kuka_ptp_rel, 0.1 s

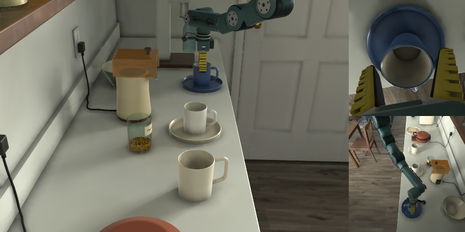R joints -36 22 28 35 0 -85 -54, 432 238 82, 0 0 -100, 100 0 0, 92. Torso joints 628. Camera -1239 323 691, 89 2 -46, 3 -100 1

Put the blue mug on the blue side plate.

PTP_REL {A1 0.20, A2 -1.72, A3 2.62, A4 1.94, A5 -0.01, A6 -2.84, A7 -0.19}
